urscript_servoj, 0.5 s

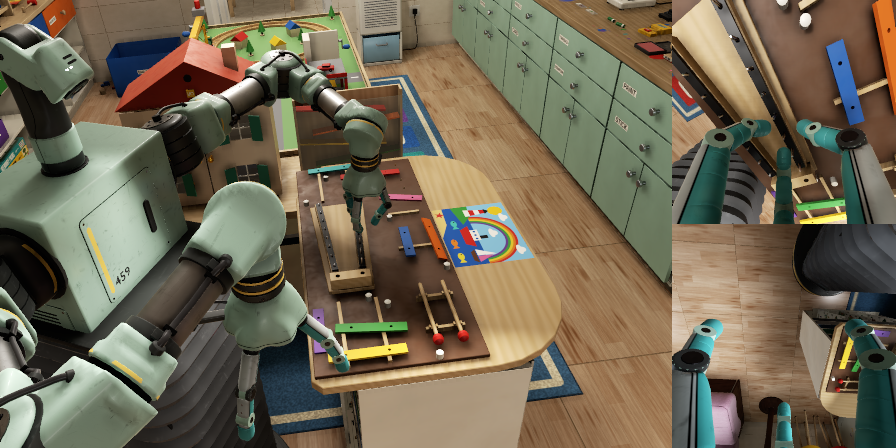R joints 103 36 -77 111 -121 132 120, 428 -148 298, 0 0 -100, 0 100 0, 142, tips 0 -82 147, 71 41 147, -71 41 147. L joints 104 85 -115 119 -123 101 32, 329 453 94, -7 1 -100, 87 49 -6, 34, tips 0 25 147, 22 -13 146, -21 -12 147. Torso joints 339. Base. Camera 701 -541 863, -33 74 -59, 93 35 -7
servoj([1.8007, 0.6197, -1.3481, 1.9353, -2.1089, 2.3104, 2.1001]) # right
rq_move(0) # right
set_thumb([0.000, -0.082, 0.147]) # right
set_index([0.071, 0.041, 0.147]) # right
set_middle([-0.071, 0.041, 0.147]) # right
servoj([1.8191, 1.4889, -1.9987, 2.0788, -2.1544, 1.7620, 0.5577]) # left
rq_move(194) # left
set_thumb([0.000, 0.025, 0.147]) # left
set_index([0.022, -0.013, 0.146]) # left
set_middle([-0.021, -0.012, 0.147]) # left
set_torso([0.339])
set_base([0.000, 0.000, 0.0000])

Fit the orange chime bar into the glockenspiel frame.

servoj([1.8010, 0.6213, -1.3460, 1.9398, -2.1077, 2.3113, 2.1027]) # right
servoj([1.6845, 1.0999, -1.9945, 1.2084, -1.8517, 1.8097, -0.0229]) # left
rq_move(193) # left
set_base([0.000, 0.000, 0.0002])
